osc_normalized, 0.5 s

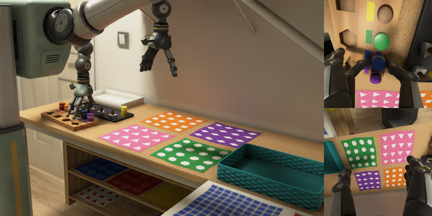R 380 -364 1110, 0 1 -100, 1 100 1, 126, tips 0 -75 145, 23 74 147, 0 74 147, -23 74 147. L 376 104 837, 0 0 -100, 100 -1 0, 27, tips 0 23 145, 23 -82 144, 0 -21 146, -23 -78 145. Base. Camera -724 -1275 1373, 75 60 -28, 64 -77 3

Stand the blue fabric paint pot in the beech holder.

[0.000, 0.000, 0.000, 0.000, 0.000, 0.000, -1.00, 0.000, 0.000, 0.000, 0.000, 0.000, 0.000, 0.000, 0.000, 0.000, 0.000, 0.000, 0.000, 0.003, -0.003, -0.020, 0.000, 0.000, 0.000, 0.81, 0.000, 0.040, 0.011, 0.000, 0.000, 0.000, 0.000, -0.056, 0.019, 0.000, 0.000, 0.000, 0.000, 0.000, 0.000]
